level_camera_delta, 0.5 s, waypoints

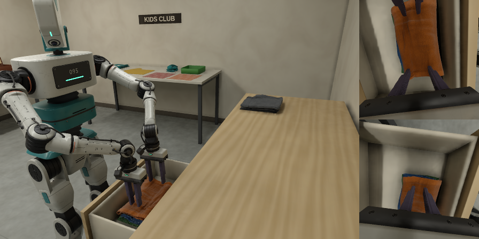R -212 721 881, 6 100 -3, -90 7 42, 28. L -133 721 1045, 6 100 -3, -91 7 42, 60. Base. Camera 1436, -1 36 93, 100 3 0

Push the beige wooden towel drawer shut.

R490437508499500499500 L503438513498500501500 B500500500
